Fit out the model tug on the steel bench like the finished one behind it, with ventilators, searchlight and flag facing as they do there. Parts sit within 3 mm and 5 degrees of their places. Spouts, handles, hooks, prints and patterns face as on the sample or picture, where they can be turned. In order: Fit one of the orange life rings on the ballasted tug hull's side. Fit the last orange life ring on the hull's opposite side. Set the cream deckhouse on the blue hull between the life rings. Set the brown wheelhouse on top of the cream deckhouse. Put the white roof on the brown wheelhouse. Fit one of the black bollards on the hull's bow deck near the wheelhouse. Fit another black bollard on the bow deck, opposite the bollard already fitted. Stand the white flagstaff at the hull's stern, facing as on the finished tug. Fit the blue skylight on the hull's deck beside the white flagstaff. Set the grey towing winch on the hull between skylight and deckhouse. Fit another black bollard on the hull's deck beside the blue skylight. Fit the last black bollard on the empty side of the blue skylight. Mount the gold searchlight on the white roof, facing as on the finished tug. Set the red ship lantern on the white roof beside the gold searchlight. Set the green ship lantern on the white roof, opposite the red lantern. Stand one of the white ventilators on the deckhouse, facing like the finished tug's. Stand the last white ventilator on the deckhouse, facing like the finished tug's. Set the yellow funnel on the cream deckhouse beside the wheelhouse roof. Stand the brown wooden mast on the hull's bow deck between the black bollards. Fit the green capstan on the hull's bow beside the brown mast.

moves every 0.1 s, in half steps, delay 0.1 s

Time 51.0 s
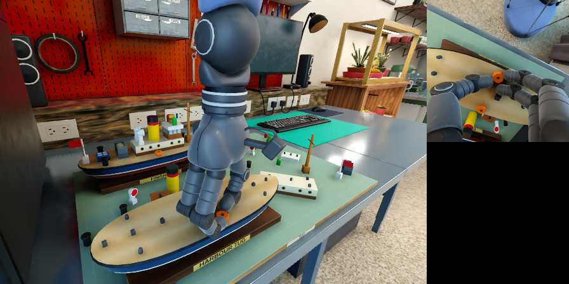C521 R503558321500600499443500418012t500479659i515519660m485508658e585427374

Rt500491502i500508500m500515502
Rt500493502
Rt500496501
Ri500498500
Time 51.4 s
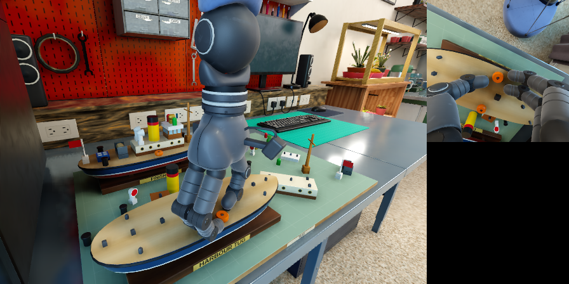C521 R503557321500600500443500418031t500471659i515527660m485523660e585427374

Rt500498500m500501500
Rt500499500
R500492497t500501500i500500499
R500484497t500504499i500499499m500499499
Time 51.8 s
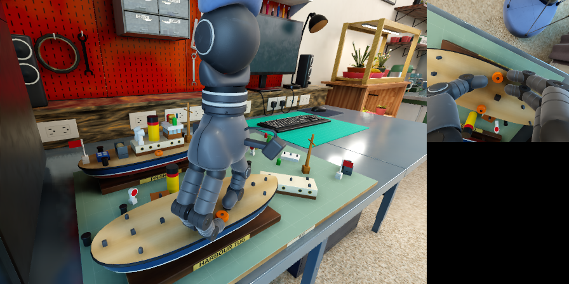C521 R503557321500600500443500418032t500470659i515525660m485524660e585427374

R500472497t500507498i500498499m500497499
R500462497t500507498i500497499m500496499
R500462497t500500501i500500501m500501500
R500470497t500499501m500503501
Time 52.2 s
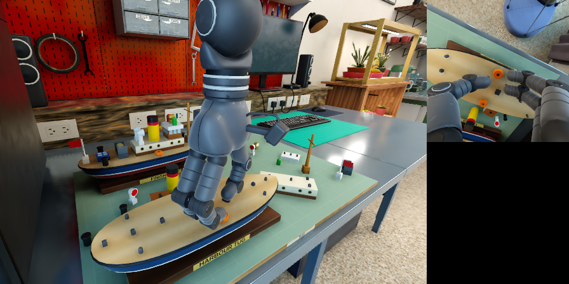C521 R503552321500600500443500418024t500476657i515523659m485521659e587424374

R498480499m500503501
R498484499
hold
hold
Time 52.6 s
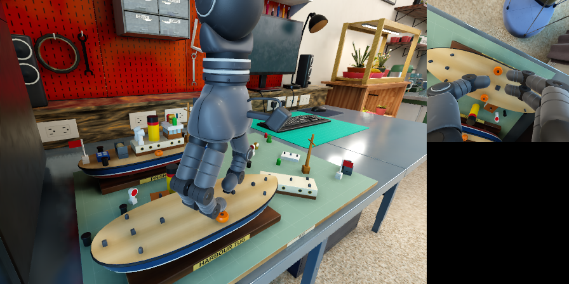C521 R503548321500600499443499418027t500474658i515524660m485524660e588421373

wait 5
Rt500497503i500503503m500503503
Rt500486512i500516513m500517513
Rt500462521i500540520m500540520
Rt500446516i500551515m500551515
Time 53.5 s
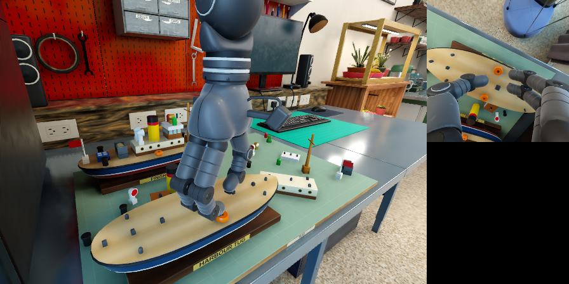C521 R503548321500600499443499418045t500466666i515534669m485534669e588421373

Rt500452506i500544506m500544506
Rt500471498i500525499
Rt500486497
Rt500495499i500508498m500507498
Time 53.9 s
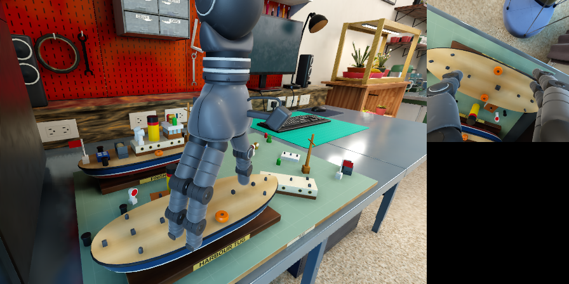C521 R503548321500600499443499418146t500414678i515583680m485583680e588421373

Rt500499500
Rt500499500
R500496497t500501500i500499500m500500499e506494499
R501488498t500504501i500496501m500496501
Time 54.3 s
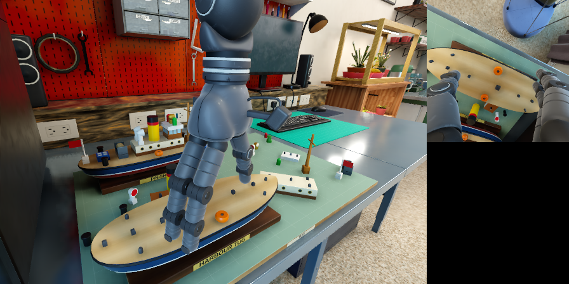C521 R503548321500600499443499418152t500409677i515590678m485589678e588421373

R508482506500498500500t500502500i500499500m500499500
R519482518500496500500t500502501i500498501m500497501
R534488534500486500500t500501499i500499500m500499500
R547498547500470500500t500501500
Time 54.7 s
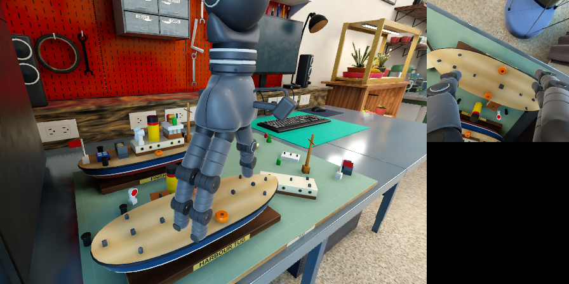C521 R506545324500600499445499416152t500412678i515587679m485587679e592418372

R554506555501454498500t500504501i500497501m500497501e580508499
R554510555501438498500t500500499i500500499m500500499e576506496
R551510552501426498500t500501500i500499500m500499500e575508495
R549512548501420498500t500504501i500498501m500497501e571508494
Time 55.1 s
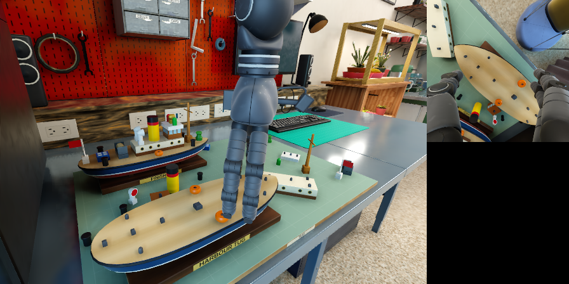C521 R517547336500600499479499402148t500414678i515585679m485585679e607419372

R547512547501420498500t500499499i500501499m500501499e566510493
R545510546501420498500t500498499m500502499e562510492
R544510547501420498500e560508491
R546510549501420498500e561510490
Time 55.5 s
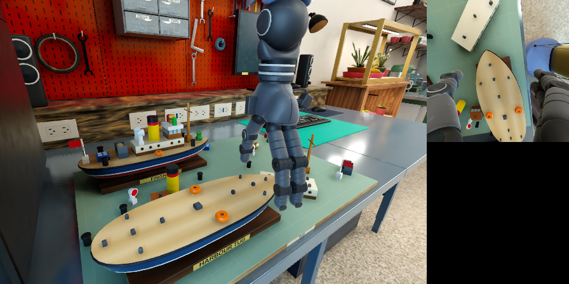C521 R527550346500600499536499407149t500414677i515585678m485585678e621421370

R547510547503420500500e563512488
R547510547502420501500e562508485
R549510548500424500500
R551512552501432498500
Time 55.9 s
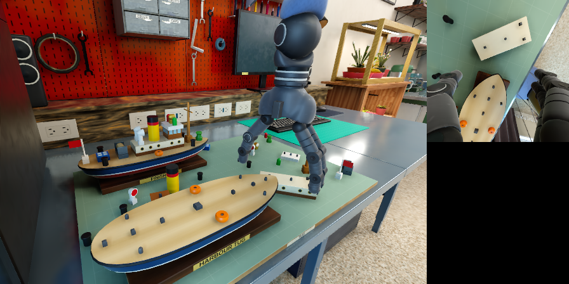C521 R537552357500600499581500442150t500413677i515586678m485586678e633422368

R549512551501448498500
R544512545501466498500
R534512532501480498500
R522514520
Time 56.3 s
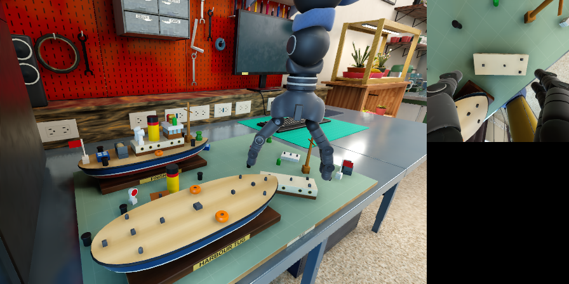C521 R547556367500600500596500472150t500413677i515586678m485586678e644425365

R511512511502496501500e511506496
R505510507e510506497
R502506501
hold
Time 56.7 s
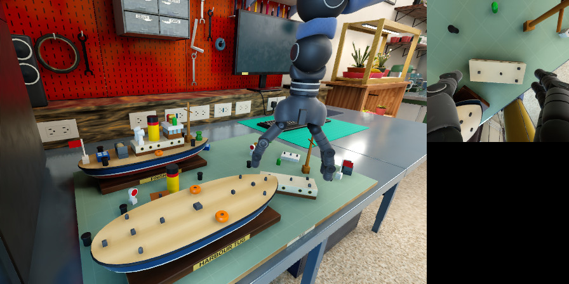C521 R549559370500600500597500475150t500413677i515586678m485586678e646426364

R500498497
hold
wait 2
R497506498
R495518496
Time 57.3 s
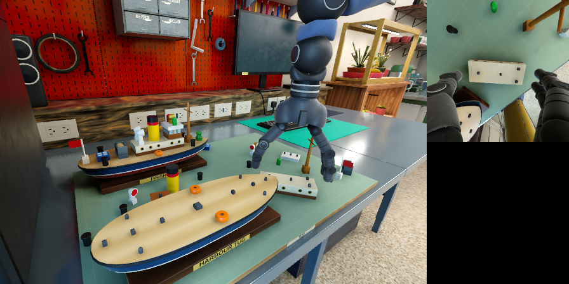C521 R549559370500600500597500475150t500413677i515586678m485586678e647427364

R495532496e497540510
R498540496e504558511
R500534497500502500500e504550508
R501520498
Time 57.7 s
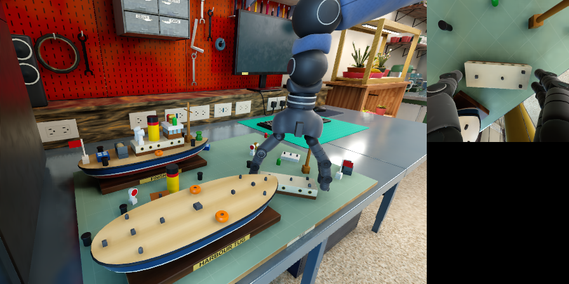C521 R549566370500600500597500475150t500413677i515586678m485586678e646433366

hold
hold
hold
hold
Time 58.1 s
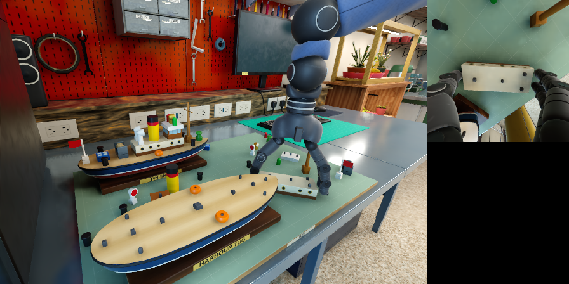C521 R549568370500600500597500474150t500413677i515586678m485586678e646436367

Rt500504500i500495500m500495500
Rt500505500m500494500
Rt500505500i500495500
Ri500495500m500495500
Rt500502500i500495500m500495500
Rt500498500i500495500m500499500
Rt500503501i500498501m500497501
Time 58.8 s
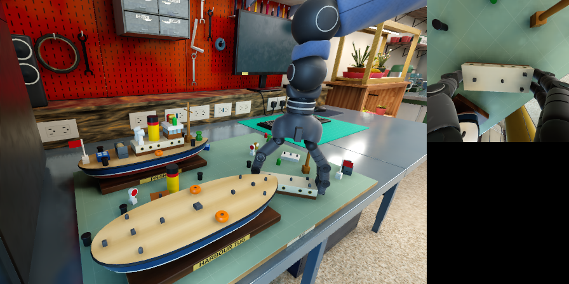C521 R549568370500600500597500474138t500418677i515578678m485578678e646436367

Rt500513503i500493502m500492502
Rt500522504i500487503m500484503
Rt500522504i500485503m500483503
Rt500522503i500482502m500481502
hold
hold
Ri500483502
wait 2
R498490496
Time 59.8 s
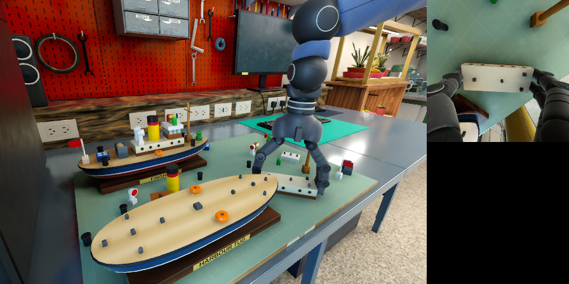C521 R549568370500600500597500474134t500420677i515576678m485576678e646436366

R498478496
R497458498
R494442495
R485426486500508500500e499466492
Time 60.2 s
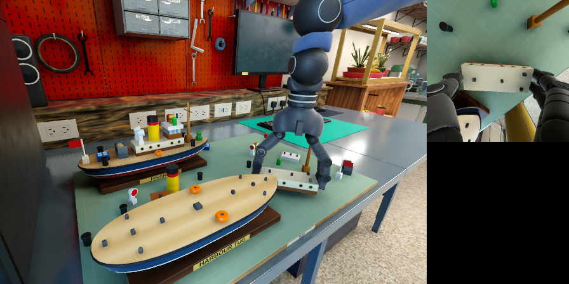C521 R549563370500600500597500474134t500420677i515576678m485576678e647434366

R477420477501518498500e489458494
R463424469501538498500e474464500
R454438461500558500500e463472504
R450456461500572500500e460480509
